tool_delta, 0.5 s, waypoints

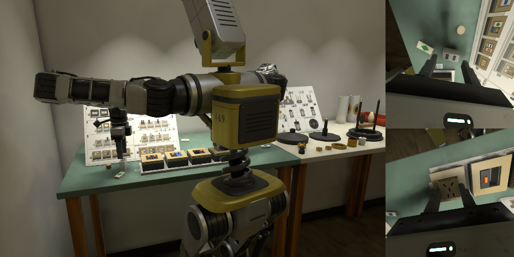R 117 346 1038, 3 99 -11, -96 0 -27, 44. L -300 357 958, 0 100 0, -5 0 100, 59. Base. Camera 429, 0 26 97, 100 2 0

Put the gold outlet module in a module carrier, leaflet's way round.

R498500513500500500489 B500500500
